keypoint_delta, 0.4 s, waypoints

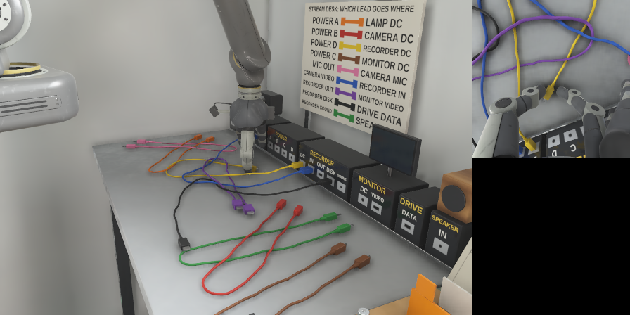R 33 383 1036, 0 100 2, 11 -2 99, 20, tips 0 -23 175, 30 125 157, 0 21 178, -30 124 157. Base. Camera 1267, 0 34 94, 100 0 0

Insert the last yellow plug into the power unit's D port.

R500503499501501509499501494t500504501i500500500m500496500r500500500 B500500500
